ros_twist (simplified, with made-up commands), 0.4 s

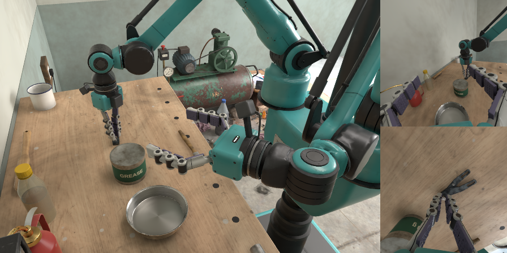R 617 -247 42, 0 0 -100, -80 -60 0, 10. L 532 120 291, 61 -79 -7, -79 -62 5, 116. Camera 649 543 619, -28 -76 -59, -94 35 1

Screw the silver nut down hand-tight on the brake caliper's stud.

right_twist: {linear: {x: -0.001, y: 0.000, z: 0.000}, angular: {x: 0.02, y: -0.01, z: -2.03}}
right_gripper: {position: 0.008}
left_twist: {linear: {x: 0.000, y: 0.000, z: 0.000}, angular: {x: 0.00, y: 0.00, z: 0.00}}
left_gripper: {position: 0.116}
